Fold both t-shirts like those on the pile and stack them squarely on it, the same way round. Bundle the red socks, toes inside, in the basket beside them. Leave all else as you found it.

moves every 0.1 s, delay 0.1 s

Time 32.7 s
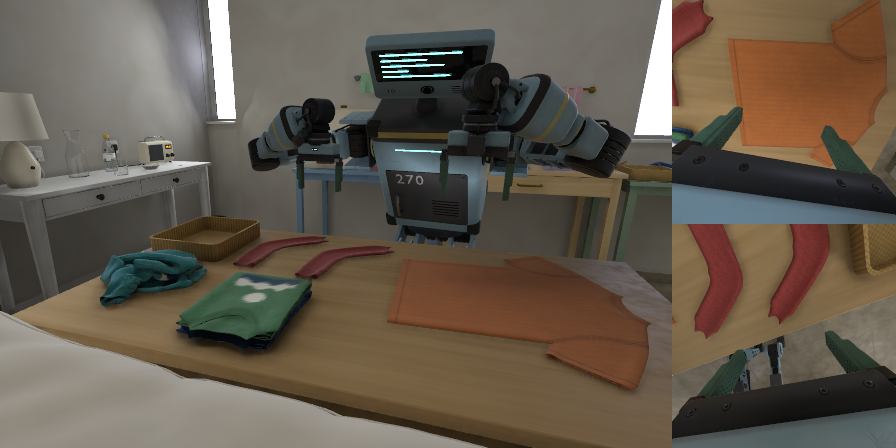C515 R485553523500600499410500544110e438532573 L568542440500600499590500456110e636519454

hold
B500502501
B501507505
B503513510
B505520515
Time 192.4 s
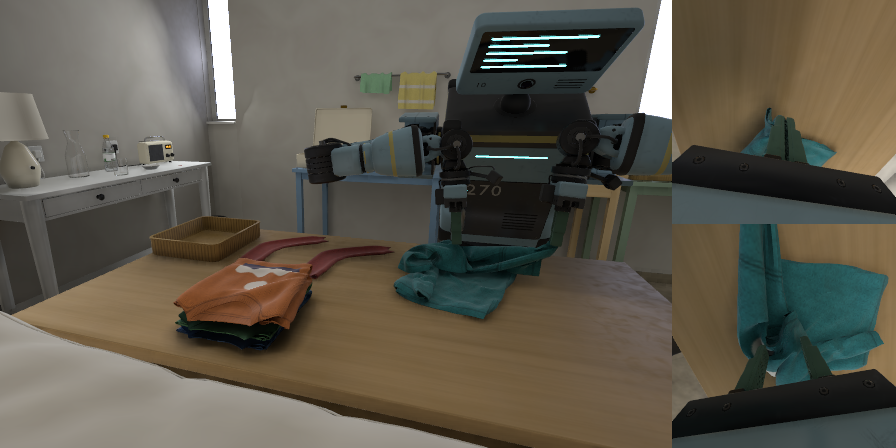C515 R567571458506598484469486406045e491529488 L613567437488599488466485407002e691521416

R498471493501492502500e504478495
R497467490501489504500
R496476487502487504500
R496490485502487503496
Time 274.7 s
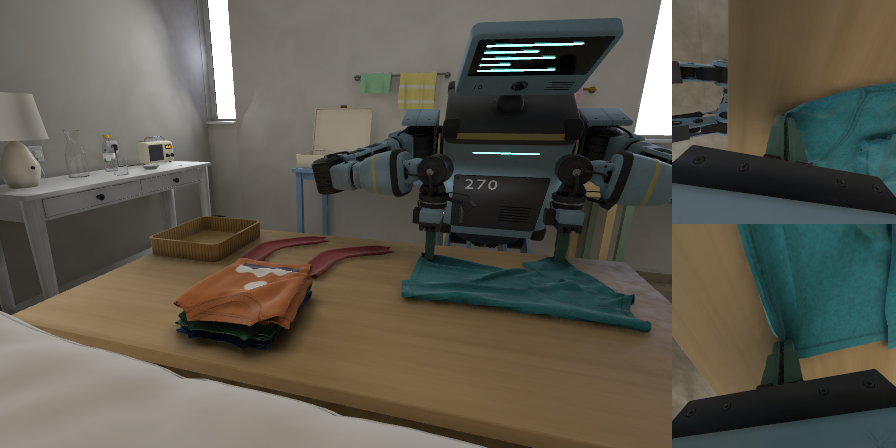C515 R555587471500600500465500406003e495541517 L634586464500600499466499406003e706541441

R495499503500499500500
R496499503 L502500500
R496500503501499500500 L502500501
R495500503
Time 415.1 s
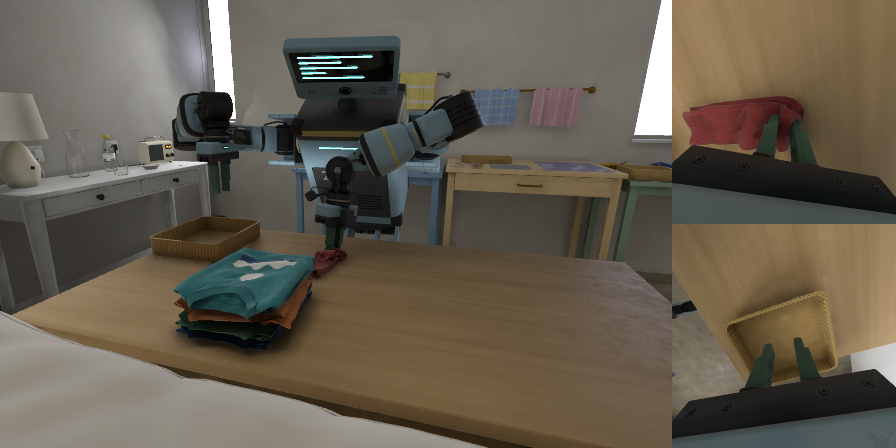C515 R420550501499600500461500408028e381515562 L496589483489599488568516572013e571502485

L499501499500500500496
L498501498
L498502498501500500496
L498502498
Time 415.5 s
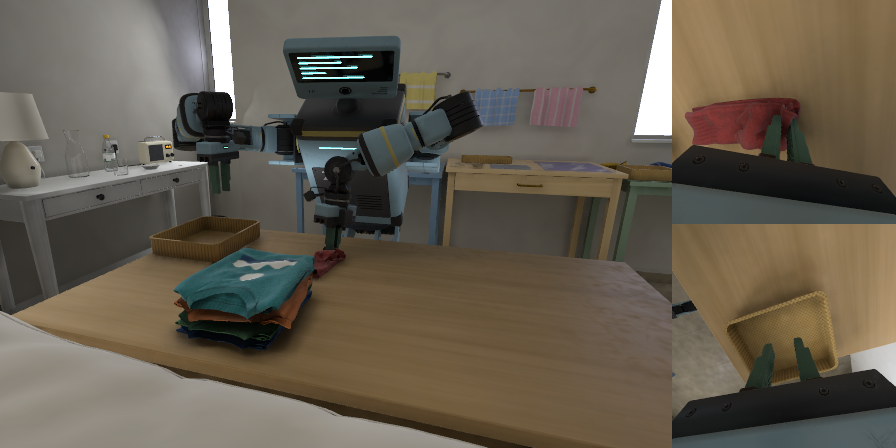C515 R420550501499600500461500408028e381515562 L495589482489599488568516572008e571502485

hold
L498501498
hold
hold
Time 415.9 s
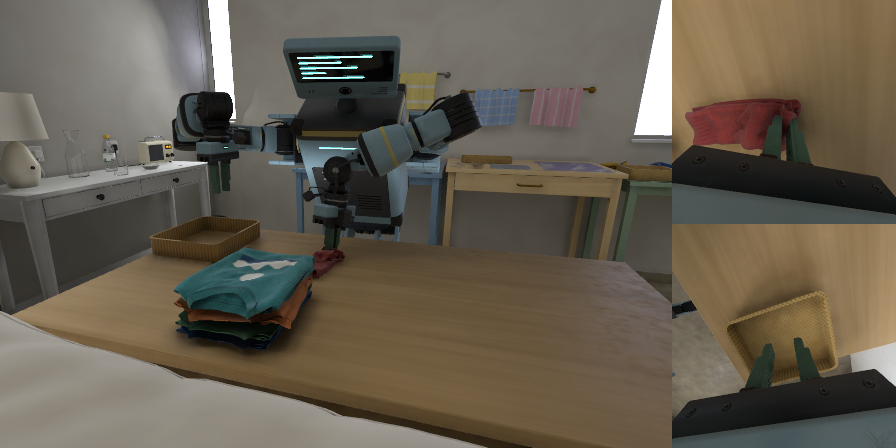C515 R420550501499600500461500408028e381515562 L494588481489599489568516572008e570502485

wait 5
L501500502
L502498506
L504497512
L506496517500499499500
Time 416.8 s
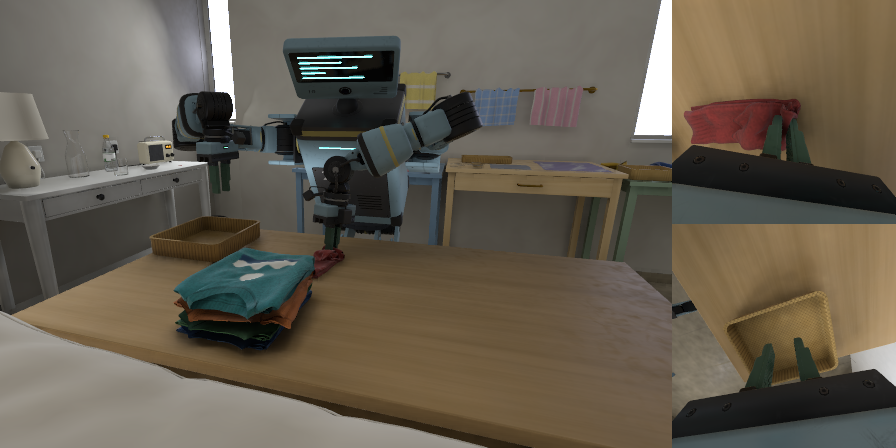C515 R420550500499600500461500408028e381515562 L495588483489599489568516572008e571502485

L508496520501499498500
L508497521502499498500
L508498520e500493502
L507498517502498498500
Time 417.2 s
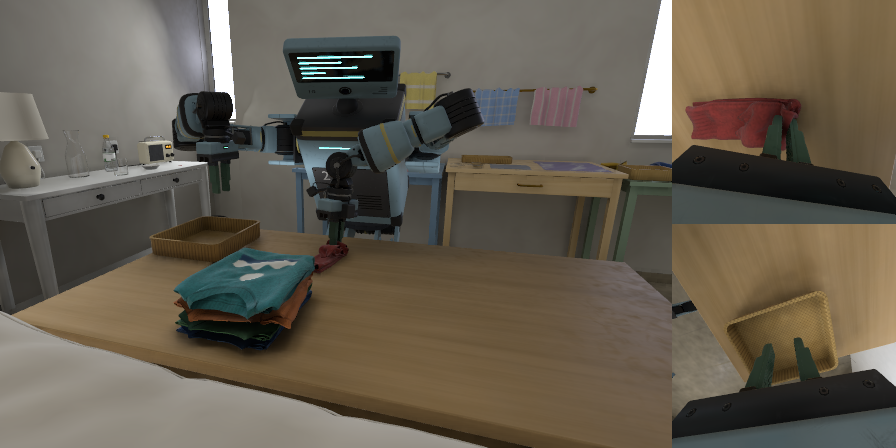C515 R420550500499600500461500408028e381515562 L498586491491599490567513573008e571500485

L505496513504497497500
L502494509506496495500
L501490505508495494500
L501486503509495493500
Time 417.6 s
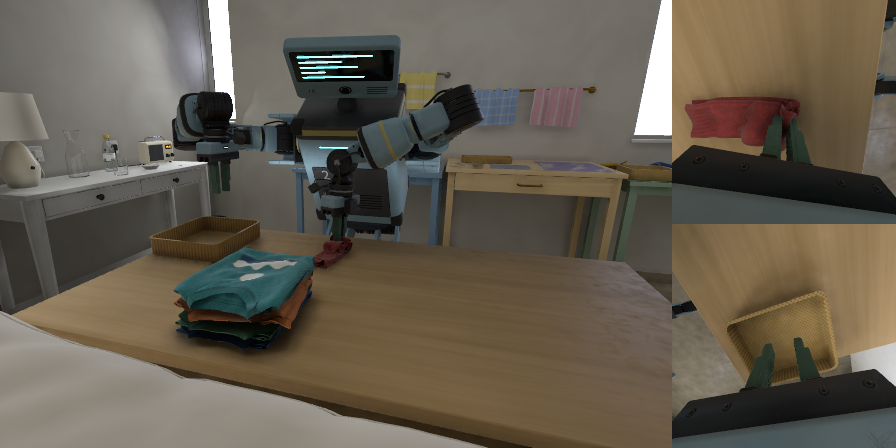C515 R420550500499600500461500408028e381514562 L500585497496600495564506576008e571498486

L500485501509494493500
L499486498509494494500
L497487494510493494500
L496488490510493494500
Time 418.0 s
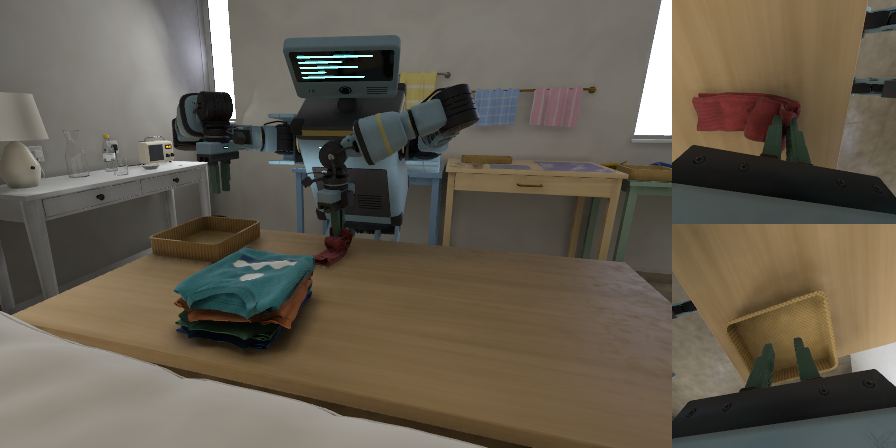C515 R420550501499600500461500408028e381514562 L500579497506599508557490582008e569498486

L494490488509493494500
L494492487509493494500
L494495486510493495500
L494498486510493496500
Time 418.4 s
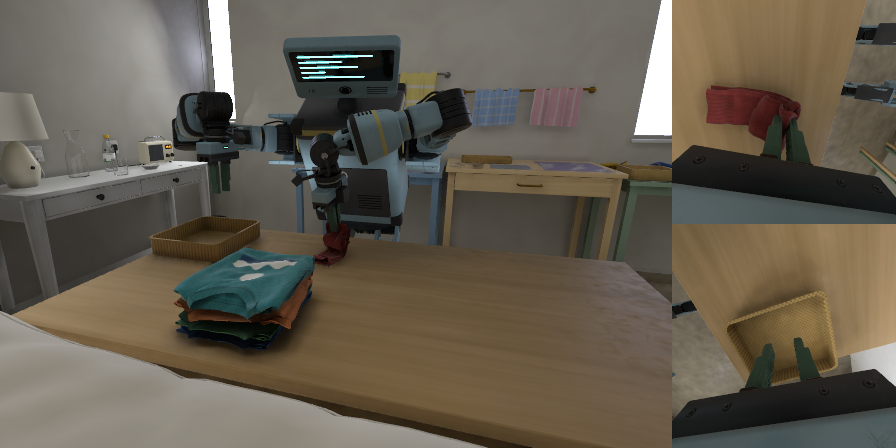C515 R420550500499600500461500408028e381514562 L498574492513596524546473585008e564500486

L495499487508493496500
L496499489507494496500
L497499492505496498500e490505500
L497500495503498499500e492501501
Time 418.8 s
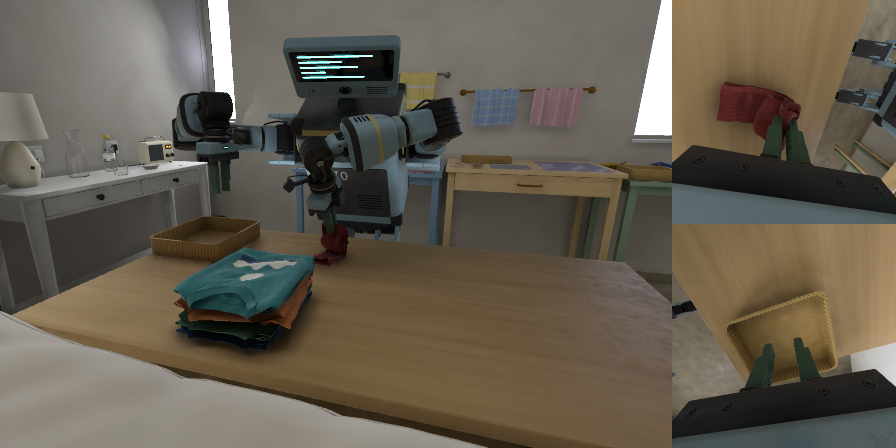C515 R420550500499600500461500408028e381514562 L496573486516591538535459584008e559505485

L499500497501499499500
L500500499
hold
hold
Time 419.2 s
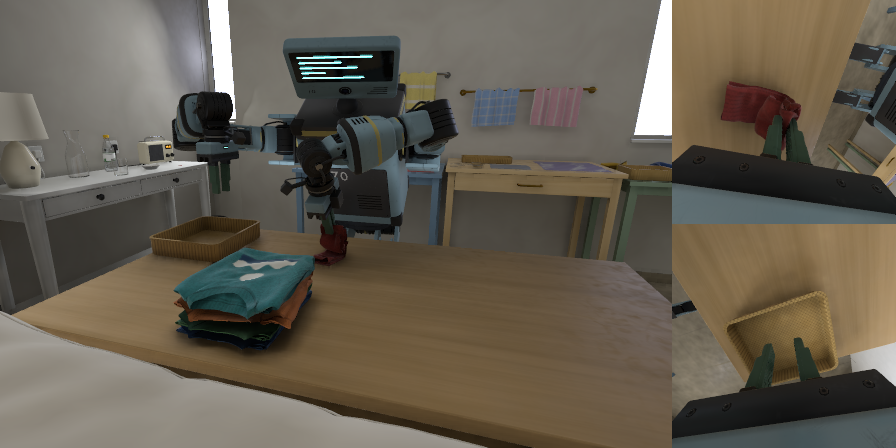C515 R420550500499600500461500408028e381515562 L495573485516590540533456584008e557506486

L498501498501500500500
L496501496503499499500
L495502494504499498500
L493503492505500498500
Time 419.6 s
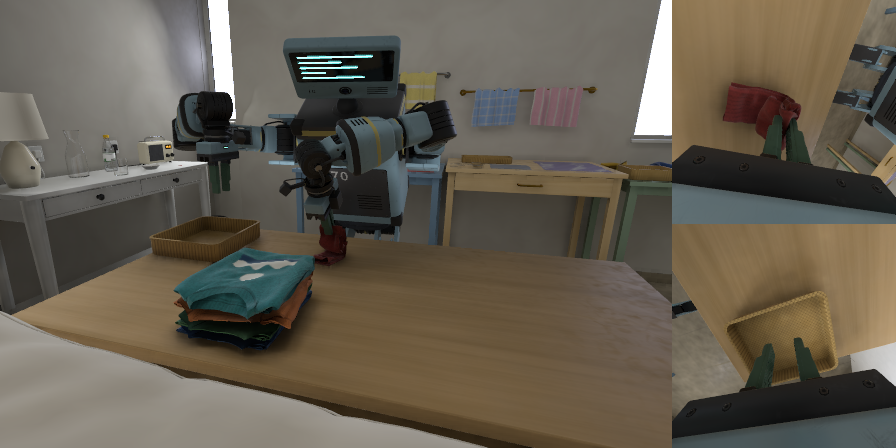C515 R420550500499600500461500408028e381515562 L494573484516589542532455583008e556507486

L493504492506500498500
L493505492506500498500
L494506493505500498500
L495506494504500498500
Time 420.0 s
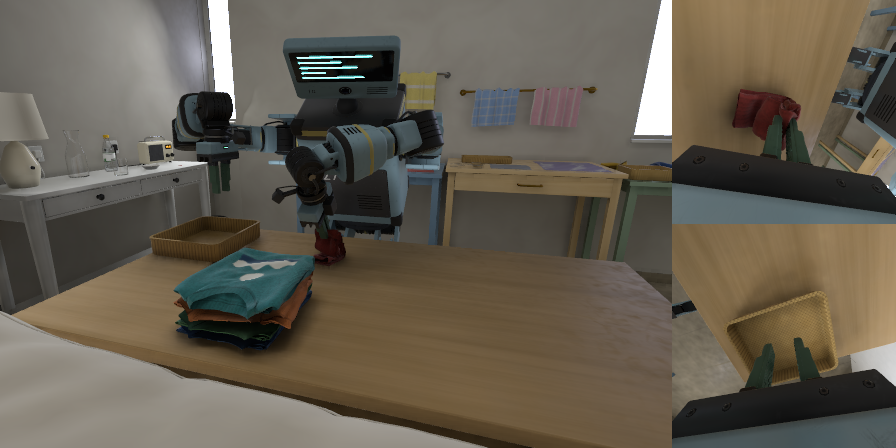C515 R420550500499600500461500408028e381515562 L491575480519585549531447579008e548512487

L495507494503500499500
L495509494503501499500
L496509495503501499500
L497508497502501499500
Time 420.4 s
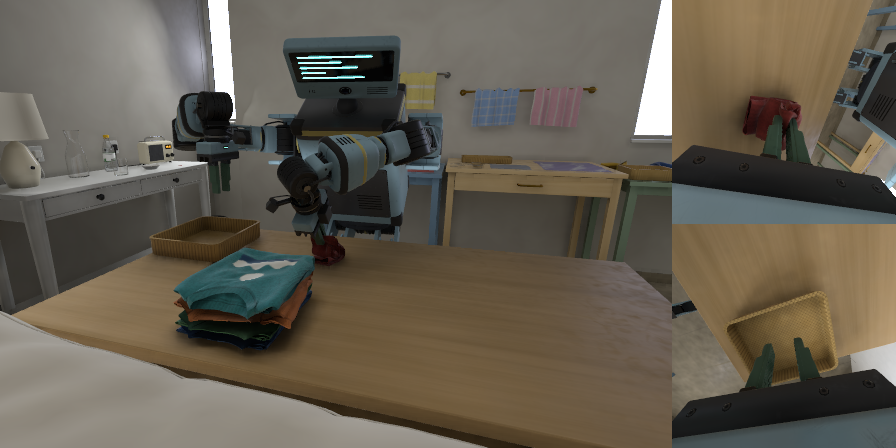C515 R420550500499600500461500408028e381515562 L489579477521581554530442575008e539520490

L498505498501500499500
L499504499501500499500
hold
hold
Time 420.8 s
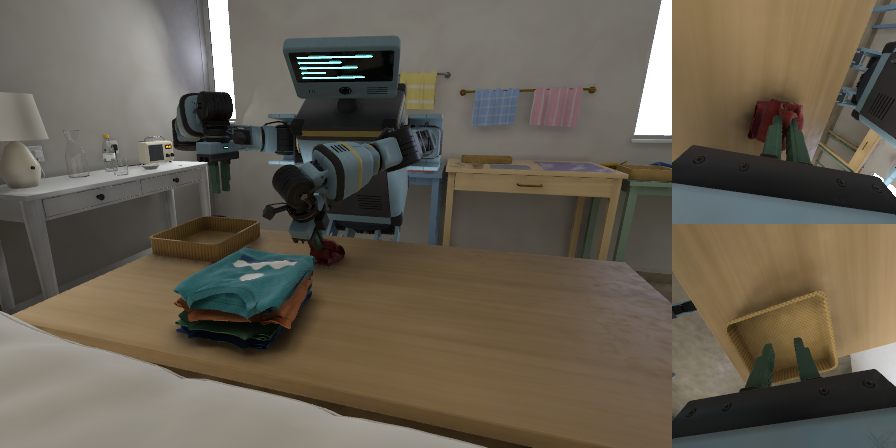C515 R420550500499600500461500408028e381515562 L488581476522580556529440574008e536522491

hold
L498502496496501502497
L497504493492502504510
L497504493491502505500
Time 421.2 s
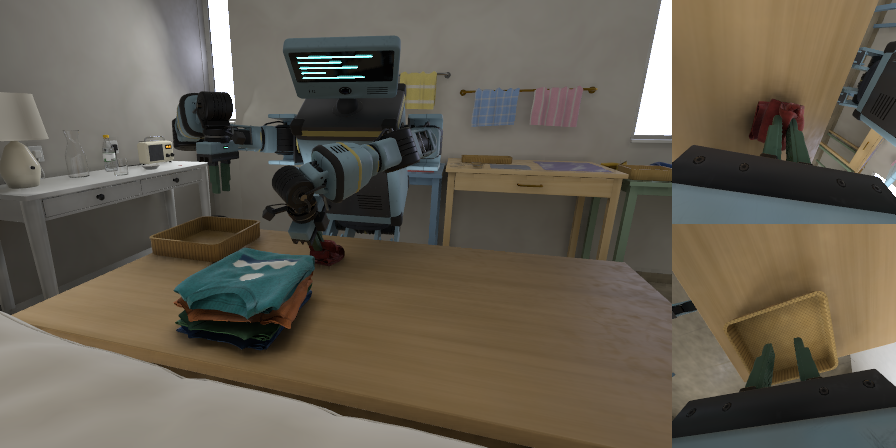C515 R420550500499600500461500408028e381515562 L488581476522581554531442575007e536522491

L498503494491501504505
L498502495490500504495
L498502495490500504506e512485496
L498502496490500504500
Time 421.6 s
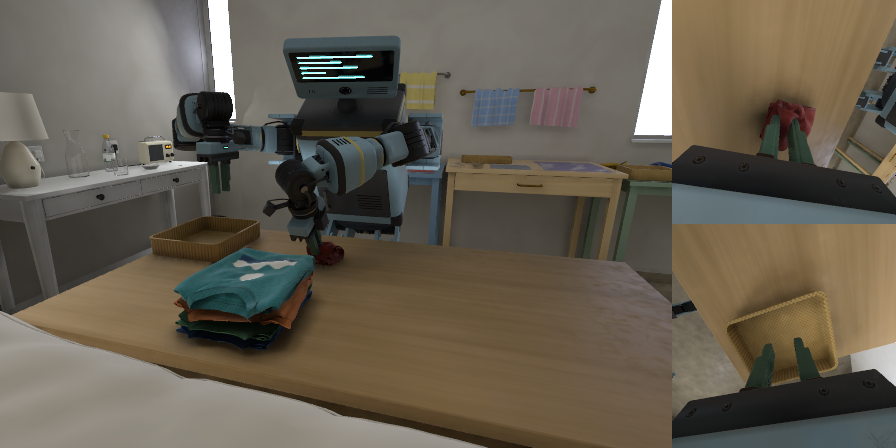C515 R420550500499600500461500408028e381515562 L487583473518589541536455582013e542517489

L498502496490500504511
L498502496491500504500
L498502495491500504506
L498502495490501505500
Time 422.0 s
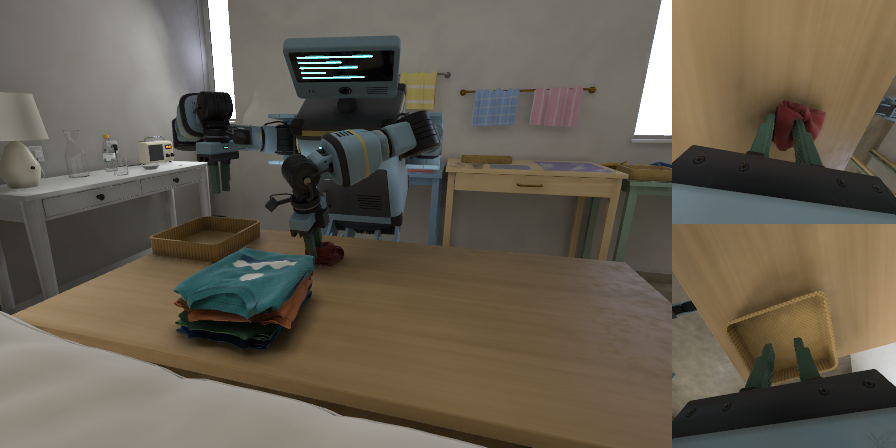C515 R420550500499600500461500408028e381515562 L486584471512595528538470587026e547512487

L498501496490501505506
L499501496491501504500
L499502496491501504506
L498502496490501504500
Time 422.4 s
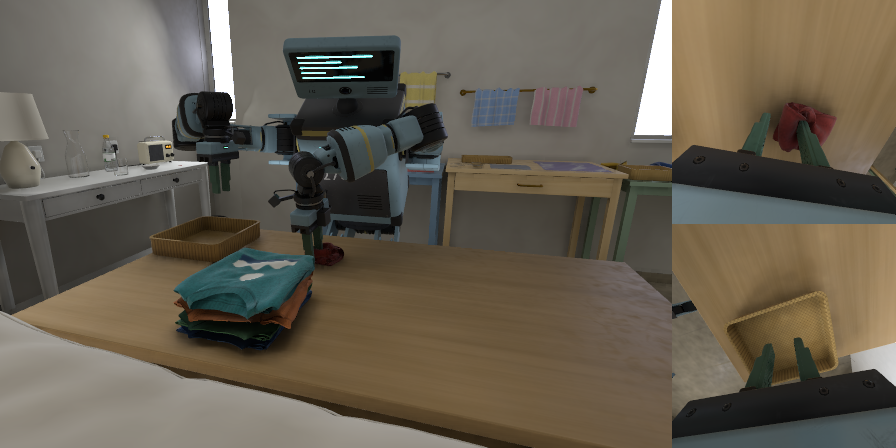C515 R420550500499600500461500408028e381515562 L485584469506599513541486590038e551508486

L498502496490501504506
L499502496490500504500
L499502497491500504500e506490501
L499501498495501503500
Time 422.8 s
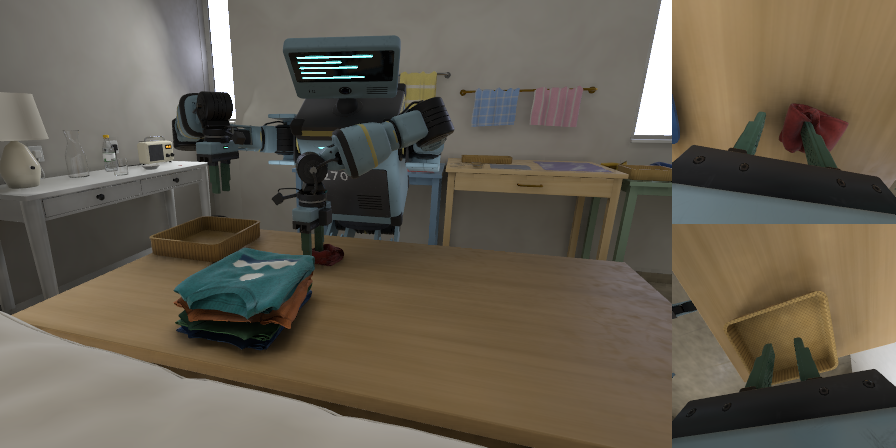C515 R420550500499600500461500408028e381515562 L484585468499600498542502591050e555505486

hold
L500501500500500500500
hold
hold
L500499500
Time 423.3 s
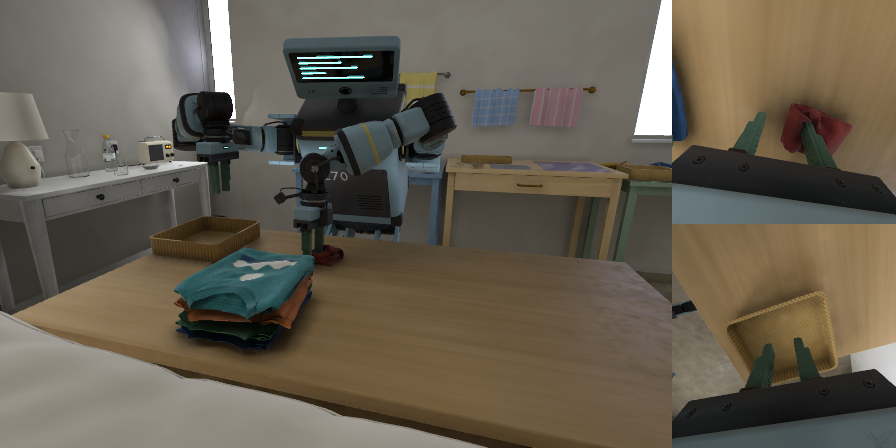C515 R420550500499600500461500408028e381515562 L484585467497600494543507590050e556503486

L500498499
L500495499
L501494500
L501493500
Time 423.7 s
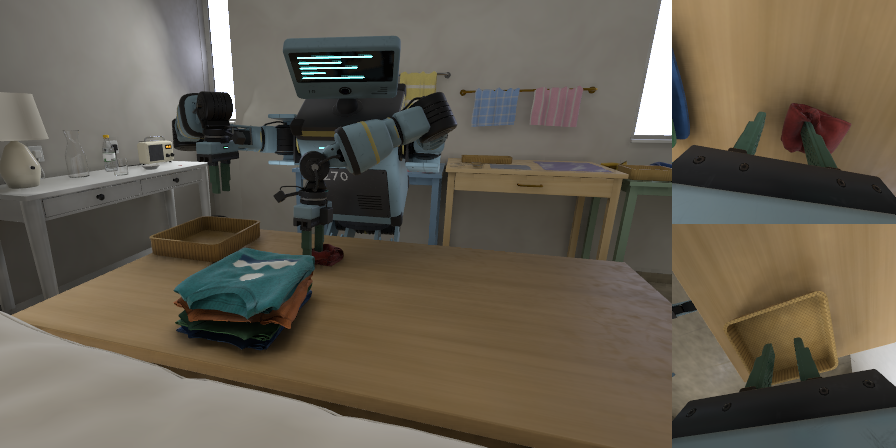C515 R420550500499600500461500408028e381515562 L484583467497600494543507590050e556502487

L500493500
L500493500
L500494500
L500494500
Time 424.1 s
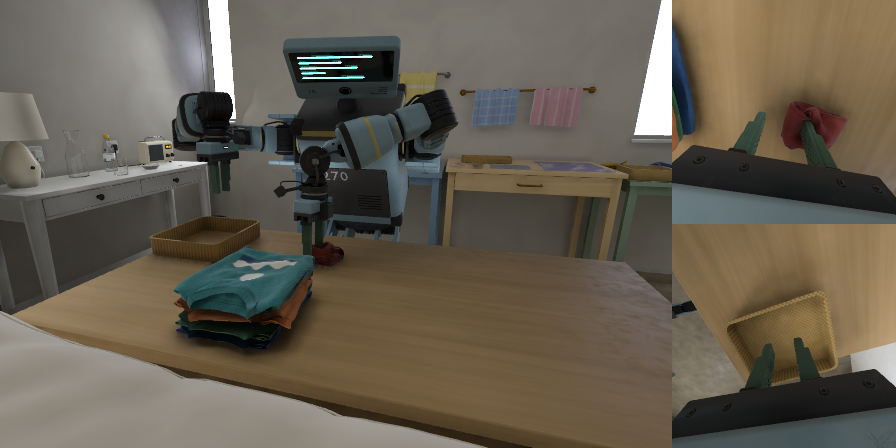C515 R420550500499600500461500408028e381515562 L484581467497600494543507590050e557501487

L500493500
L500494500
L500495501500501500500
L500496501
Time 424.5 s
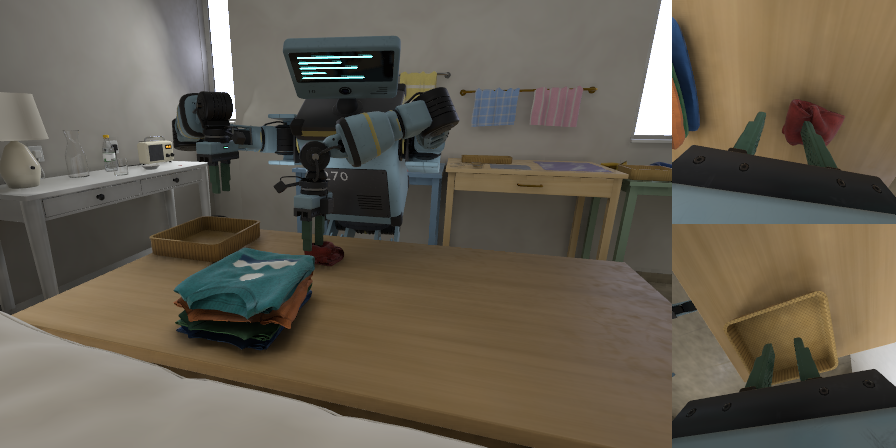C515 R420550500499600500461500408028e381515562 L484578467497600494543507590050e557500487

L500497500
hold
hold
hold
R501500500500502500503 L503493500
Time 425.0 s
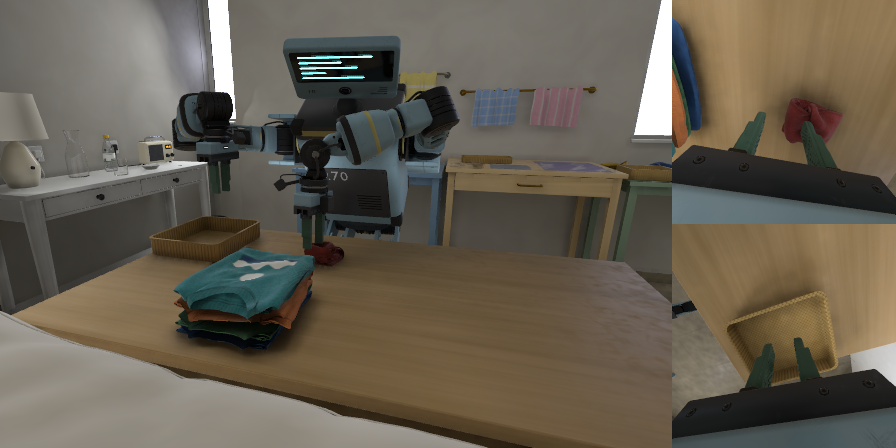C515 R420550500499600500461500408028e381515562 L484577467497600494544507590050e557499487

R502499499500504499506 L507485501e507486503
R504499499500507499500 L512476501e513481504
R506500498500509500506 L517471501e519483503
R509500497501511500500 L522473501500502499500
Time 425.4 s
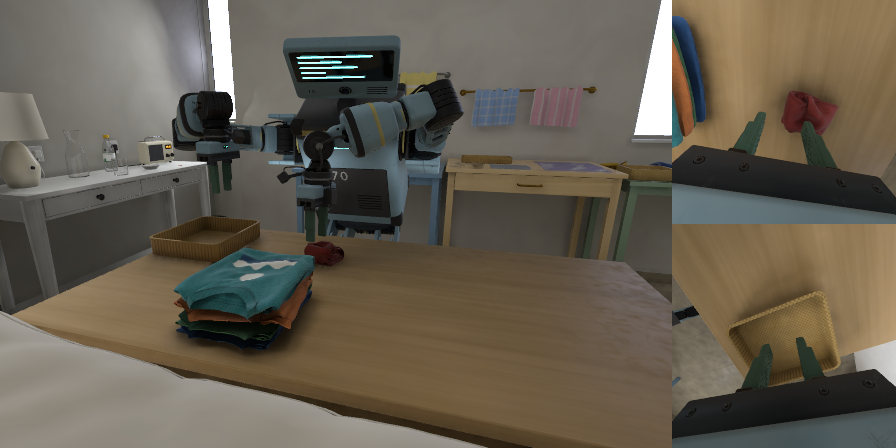C515 R422550500500600500453500411040e382514561 L488569468497600494544507590050e563492488

R510500497500513500507 L526478501501504499500
R513501496500514500500 L530481500502505499500
R516501495500514500507 L533482500502505499500
R518502495500515500500 L536483499501505499500
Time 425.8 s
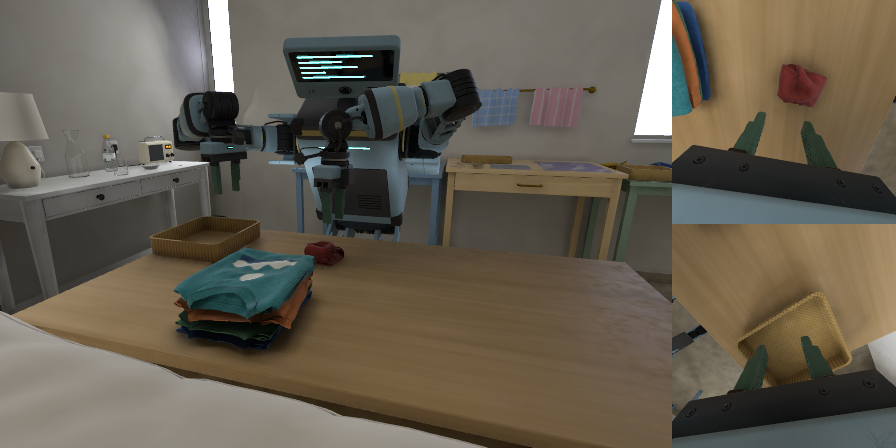C515 R426550499500600500439500421047e383514559 L498561468497600495548506588050e572489489

R519502494500515500507 L538485499501506498500e533493507
R521503494500515500500 L538486499502506498500e534497507
R522503493500515500507 L538488499502505499500e536506505
R523503493500514500500 L538490498502505499500e535509505
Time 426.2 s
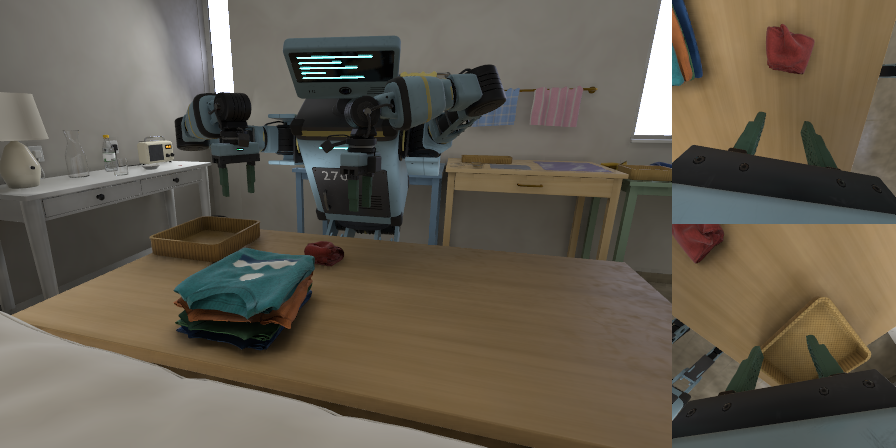C515 R434551496500600500423500437061e387514553 L514554468499600497555503583050e588487491

R523503493500514500505 L537493498502506498500e531509506
R523503493500515500500 L534494499501506499500e529512506
R523504493500515500506 L532496499501505499500e529513507
R524504492499515500500 L531497499501505499500
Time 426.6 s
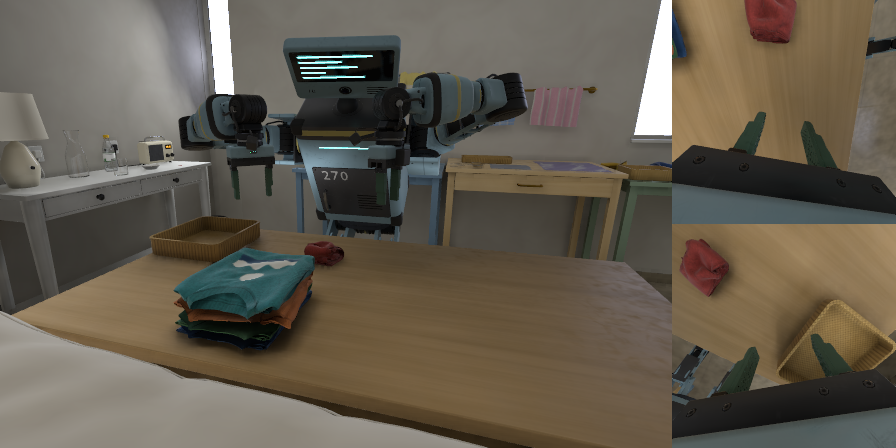C515 R444553493500600500411500455073e393513547 L530550467500600499562501578050e602492494

R525504492499515500505 L530497500500506499500
R526504492500515500500 L530497500500506500500
R527505491500515500505e521497484 L530497499500506500500
R528506490500515500500e521496485 L529497499500506500500
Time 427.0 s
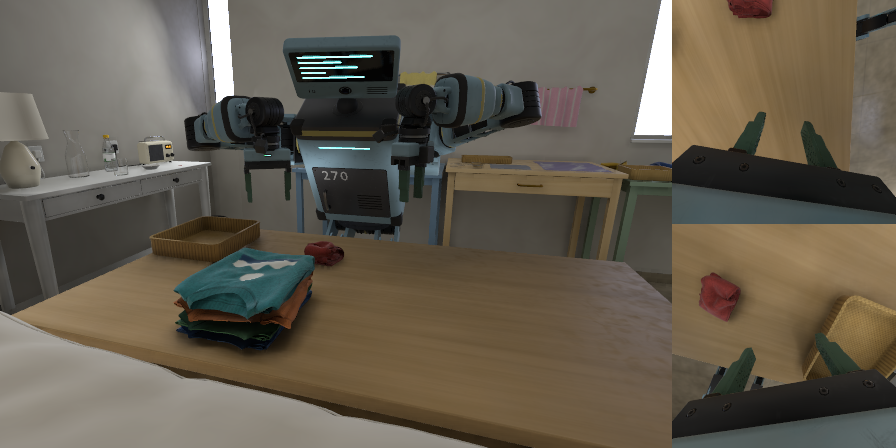C515 R455554489500600500403500477084e400513540 L544549467500600500569500573050e614495498

R528506491500514500506 L527498499500506500500
R528507491500514500500 L526499500500506500500
R528507491499515500505 L525498500500506500500
R528509491499515500500 L524499500500506499500
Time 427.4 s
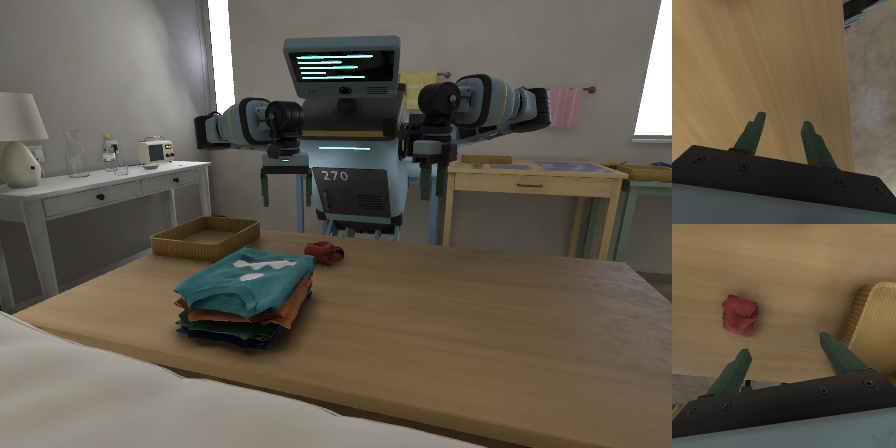C515 R468557484500600500400500499095e410513533 L556548466500600499575501566050e623499503

R528510491499515500500 L522500500500506499500
R527514491500514500500 L521500500500506500500
R526519491500513500500 L519500500500506500500
R523521492499511500500 L515500500500505500500
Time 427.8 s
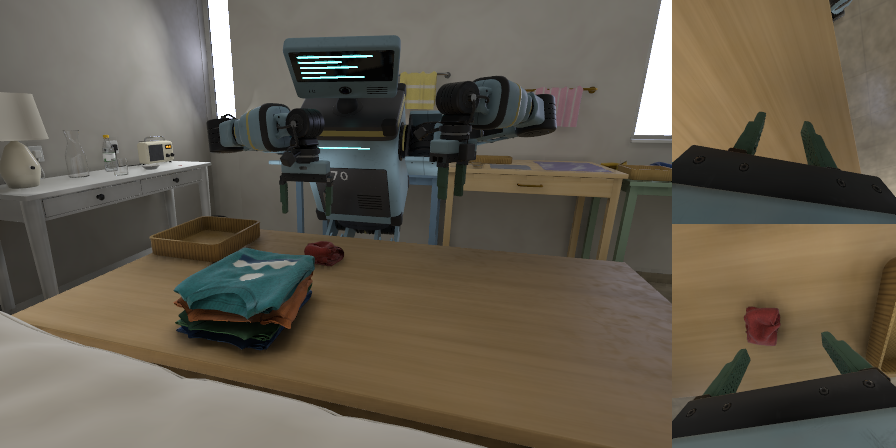C515 R480562480500600500402500522100e421515528 L566548466500600499581501558050e630502508

R519519493499509499503 L512500500501504500500
R514515495500507499500 L508500500
R509510497500505500500e509502497 L505500500500501500500
R505505499
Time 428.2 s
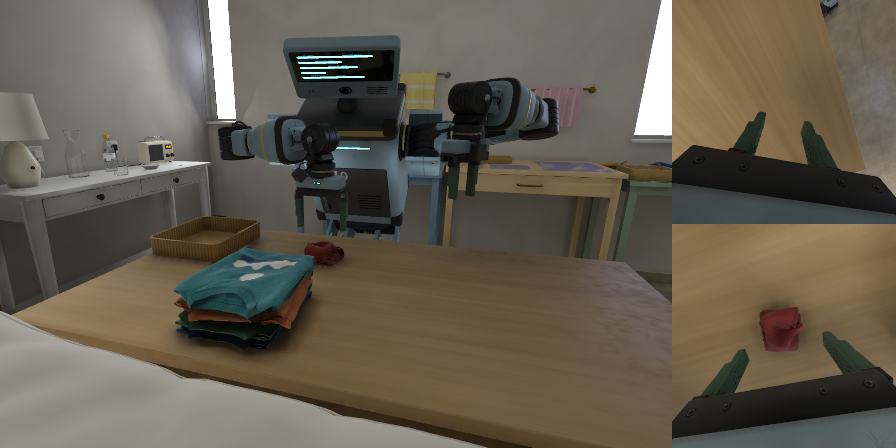C515 R488570477500600500407500536103e429519525 L572548466500600500584500553050e633504511

hold
R500500500
L500500500
hold
R499503499500502500500
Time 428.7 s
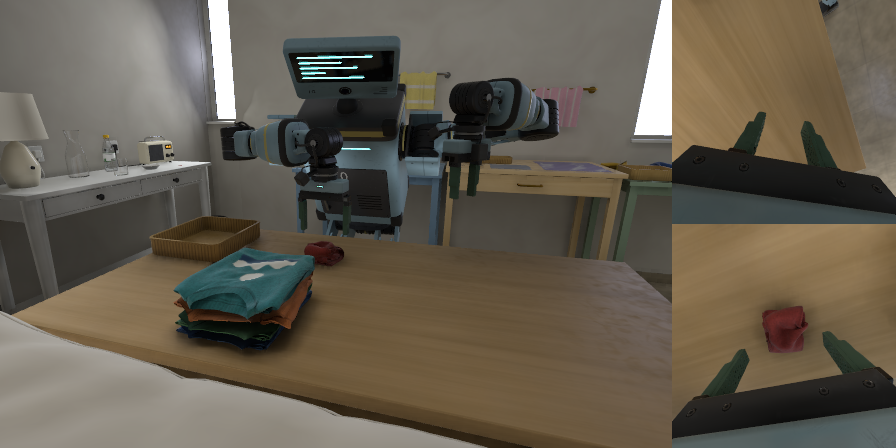C515 R490571477500600500407500538103e430519524 L572548466500600500585500553050e634504511

R499508498500504500497
R498513497500505500500
R498517496500507500500
R498519497500507500500
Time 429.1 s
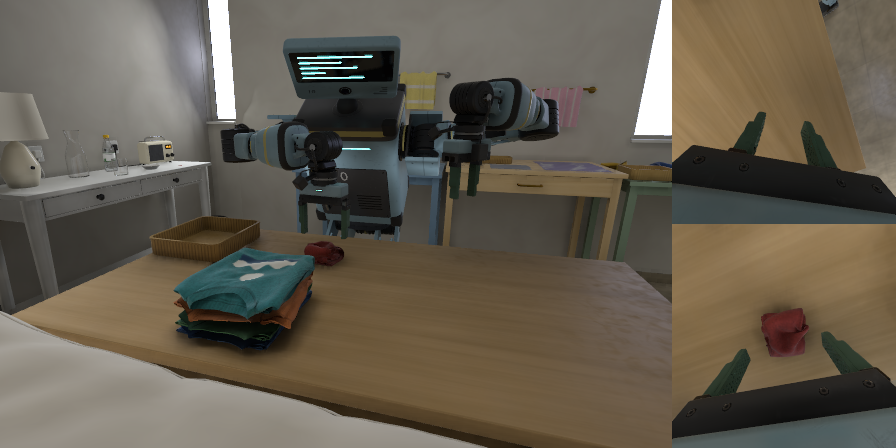C515 R489574476500600500409500542100e430521524 L572548466500600500585500553050e634504511

R499519498499506500495
R500519499
R500518500500501500500
R500517500
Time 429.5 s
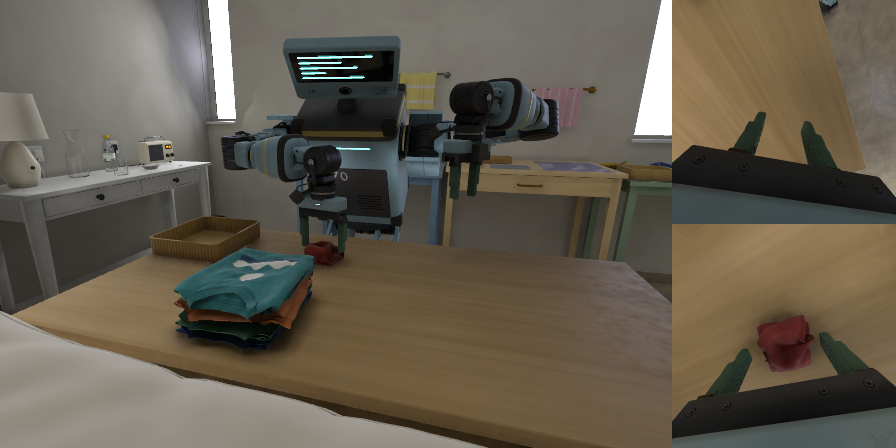C515 R488584475500600499413500550095e430527524 L572548466500600500585500553050e634504511

R500514500500500500497
R500510500e499501501
R500507500
hold
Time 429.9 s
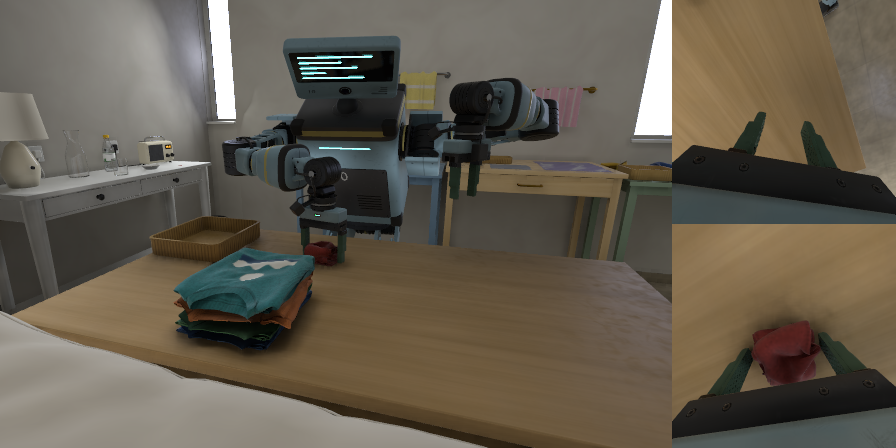C515 R488589475500600500414500550092e430529524 L572547466500600500585500553050e634504511

hold
hold
R500500500500500500494
hold
